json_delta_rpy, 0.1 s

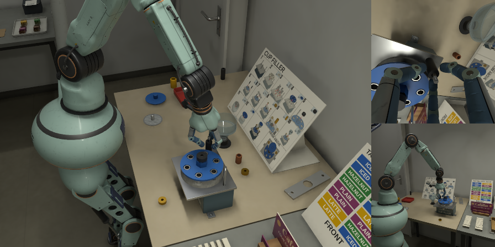R 338 -307 956, 18 8 -98, 98 -13 17, 29, tips 0 -23 146, 20 12 146, -19 11 146. Base. Camera 25 -1126 1727, 22 75 -62, 96 -29 -2

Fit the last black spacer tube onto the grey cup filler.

{"arm": {"position": {"x": 3.9, "y": 6.5, "z": 13.3}, "rotation": {"roll": 0.0, "pitch": 0.0, "yaw": 0.5}}}
